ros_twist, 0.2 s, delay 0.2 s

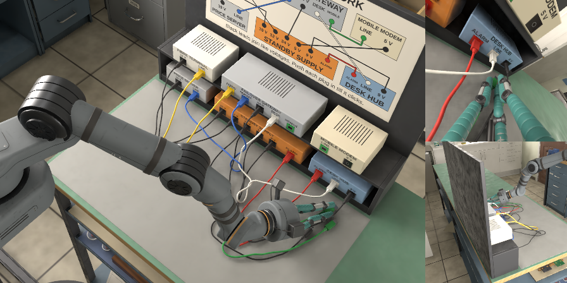R 629 -517 25, 85 -41 -34, 31 -15 94, 16. Base. Camera -146 -701 1257, 49 36 -80, 63 -78 4

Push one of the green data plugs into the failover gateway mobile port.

twist: {linear: {x: -0.004, y: 0.003, z: 0.051}, angular: {x: 0.00, y: 0.00, z: 0.00}}
gripper: {position: 0.000}
cmd_vel: {linear: {x: 0.000, y: 0.000}, angular: {z: 0.00}}
